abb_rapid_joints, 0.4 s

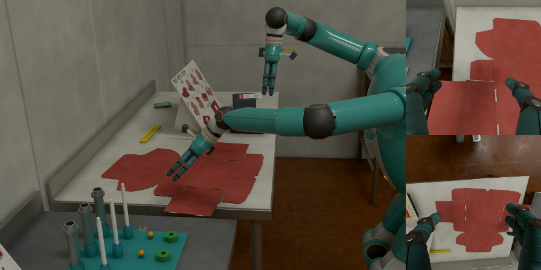R joints 129 43 -69 86 106 -100 -16, 494 -10 1108, 11 4 -99, 1 100 4, 109, tips 0 -64 146, 12 62 147, -12 62 147. L joints 99 58 -77 71 -113 46 -50, 769 246 911, 67 -7 -73, -11 -99 0, 109, tips 0 64 146, 12 -62 147, -12 -62 147. Torso joints 421. Base. Camera 435 1627 1548, 17 -92 -35, -99 -16 -5
T_ROB_R: MoveAbsJ [128.9,43.4,-69.1,85.6,105.6,-100.2,-15.8], vmax, fine, tool0;
T_ROB_R: g_MoveTo 109.1;
T_ROB_R: Set_thumb [0.0,-63.9,145.8];
T_ROB_R: Set_index [11.5,62.3,147.0];
T_ROB_R: Set_middle [-11.5,62.3,147.0];
T_ROB_L: MoveAbsJ [98.6,58.3,-77.5,70.6,-112.8,45.9,-50.1], vmax, fine, tool0;
T_ROB_L: g_MoveTo 109.0;
T_ROB_L: Set_thumb [0.0,63.7,145.8];
T_ROB_L: Set_index [11.5,-62.3,146.9];
T_ROB_L: Set_middle [-11.5,-62.3,146.9];
Set_torso [421.2];
Set_base [0.0,0.0,0.0];

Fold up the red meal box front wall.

T_ROB_R: MoveAbsJ [118.7,50.5,-71.7,90.9,92.4,-87.0,-21.4], vmax, fine, tool0;
T_ROB_R: g_MoveTo 83.0;
T_ROB_R: Set_thumb [0.0,-53.6,145.3];
T_ROB_R: Set_index [11.5,43.5,146.4];
T_ROB_R: Set_middle [-11.5,43.5,146.4];
T_ROB_L: MoveAbsJ [95.3,47.6,-77.8,52.8,-112.9,37.1,-56.4], vmax, fine, tool0;
T_ROB_L: g_MoveTo 85.5;
T_ROB_L: Set_thumb [0.0,54.2,146.0];
T_ROB_L: Set_index [11.5,-45.5,146.9];
T_ROB_L: Set_middle [-11.5,-45.5,146.9];
